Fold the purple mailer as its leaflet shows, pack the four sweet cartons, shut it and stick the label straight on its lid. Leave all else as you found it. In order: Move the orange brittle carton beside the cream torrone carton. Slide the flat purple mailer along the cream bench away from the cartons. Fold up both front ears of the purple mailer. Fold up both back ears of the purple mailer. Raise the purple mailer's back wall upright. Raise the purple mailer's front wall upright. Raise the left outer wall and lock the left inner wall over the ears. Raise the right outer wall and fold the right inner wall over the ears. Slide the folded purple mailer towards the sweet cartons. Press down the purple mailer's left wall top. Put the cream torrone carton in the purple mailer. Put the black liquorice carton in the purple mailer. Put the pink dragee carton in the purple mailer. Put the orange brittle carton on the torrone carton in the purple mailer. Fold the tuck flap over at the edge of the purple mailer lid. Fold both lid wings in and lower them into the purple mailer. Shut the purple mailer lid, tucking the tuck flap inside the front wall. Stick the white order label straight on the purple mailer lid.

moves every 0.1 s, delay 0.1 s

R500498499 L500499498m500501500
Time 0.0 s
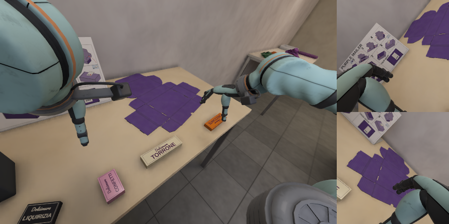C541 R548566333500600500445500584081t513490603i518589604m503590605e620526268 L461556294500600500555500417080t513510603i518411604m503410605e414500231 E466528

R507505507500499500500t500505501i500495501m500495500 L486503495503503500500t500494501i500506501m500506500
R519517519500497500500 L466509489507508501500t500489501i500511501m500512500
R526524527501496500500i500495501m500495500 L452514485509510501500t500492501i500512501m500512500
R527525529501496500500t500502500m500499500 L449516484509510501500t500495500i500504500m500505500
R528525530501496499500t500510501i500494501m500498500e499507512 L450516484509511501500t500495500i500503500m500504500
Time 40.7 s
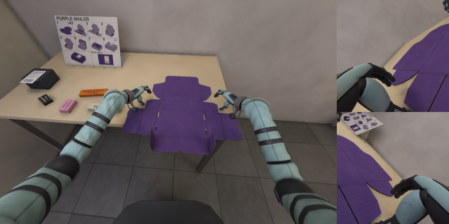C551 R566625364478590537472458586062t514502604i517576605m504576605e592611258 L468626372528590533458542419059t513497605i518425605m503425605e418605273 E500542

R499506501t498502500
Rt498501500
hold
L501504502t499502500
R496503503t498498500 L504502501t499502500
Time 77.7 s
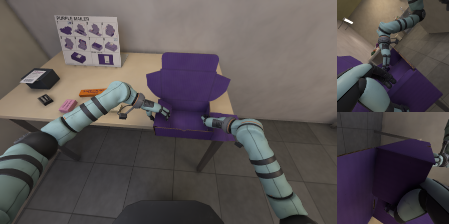C552 R547623337509558581400505507000t513536602i519546604m504546602e590619237 L490618331528596498404528506047t513490605i518431605m503430605e407587283 E500542

R500502497499500500500
hold
hold
hold
R501502499t504525485i498482490 L500501499500500503500t500496500i500502500m500502500
R501503499t505527484i498480489m500495498 L500504499500499506500t500493499i500504500m500503500
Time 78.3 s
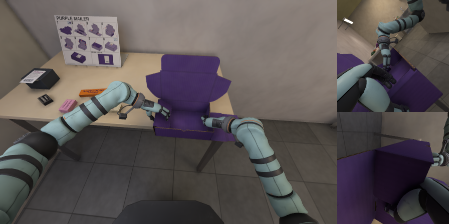C552 R547624336509561579400505508000t513536602i519546604m504546602e590619238 L490618331528596499404528506047t513490605i518431605m503431605e407587283 E500542

Rt505529483i498478488m500493498 L499506499501499508500i500505500
L498507499501500509500t500494499i500505499m500503500
Rm500493497 L497508499500500510500t500495500i500505500m500504500
Rt505528482 L496509500500500510500t500495500
L495507500501500509500t500496500i500504500m500503500
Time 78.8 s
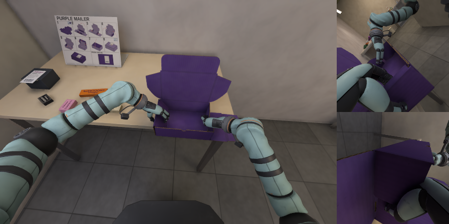C551 R547624337509561579400505508000t513537602i517546604m504546603e590619239 L488622331513599499401513505035t513483604i518436605m503434605e408584285 E500542

L495504500501500507500t500496500i500505500m500504500
L497501500t500495499i500506499m500504500
Lt500494499i500506499m500504500
Lt500493498i500507498m500505499
Lt500493499i500507499
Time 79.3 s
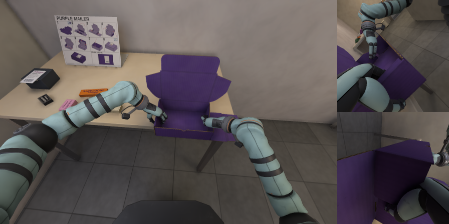C551 R547624337509561579400505508000t513537602i517546604m503546603e590619239 L486625332504600500400504506024t513476603i518441605m503439605e408582287 E500542

R500499500500500500500 Lt500494499i500507499m500505499
Lt501494499i500507499
Lt501494498i500508498m500505499
R501500499 Lt501492497i499508498m500505499
Ri499477486 Lt501491497i499507498
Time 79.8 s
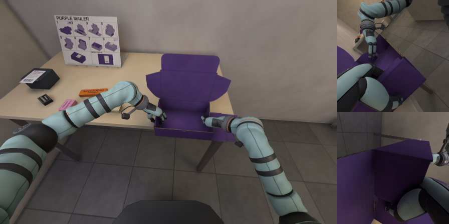C552 R546624336509561579400505508000t513537602i517546604m503546603e590619239 L486625332504600500400504506011t514469602i518447604m503445604e408582286 E500542

Lt501491497i499507498m500503499
Lt501490497i500507498m500503500
Lt501489496i500508497m500504499
Lt501487495i500509497m500505499
R501503499 L501499500t501486495i500510497
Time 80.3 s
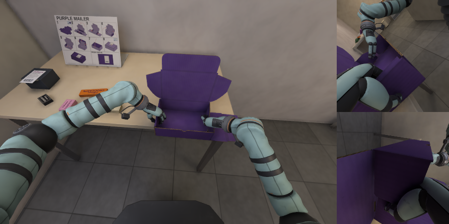C552 R546624336509561579400505508000t513537602i517546604m503546603e590619239 L486625331504600500400504506005t514467602i517450604m503448604e408582286 E500542

R502505498501500500500 L500500501t501485494m500505498
R503505498 Lt501484493i499512496m500506498
R502505499501499500500i499479488m501492496 Lt502483492i499513495m501507497
R502505499501499500500 L500499500t502482492i499514494m501508497
Lt502481491i499515494
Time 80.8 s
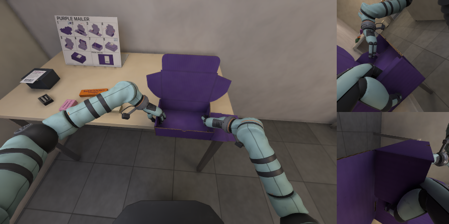C551 R547624337509561579400505508000t513537602i517546604m503546603e591619239 L486625332504600500400504506004t513466602i517450604m503449604e408582287 E500542

L499498500
Lt502479490i500516493m500509496
L499498501i501518493m500510496
R501505499 Lt503478489i500518492
L499498500t502478488i497519491m500511495
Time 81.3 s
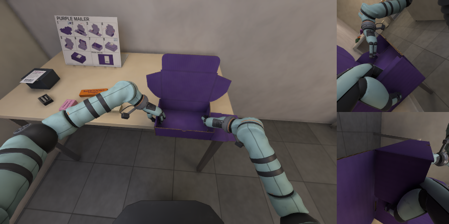C551 R547624337509561579400505508000t513537602i517546604m504546603e591619239 L486625332504600500400504506003t514465602i522450605m504449605e408582287 E500542

L498498500t502477487
L498498500t503476486i499520490m500512494
hold
L498498501t505475485i503522489m501513494
L497498501
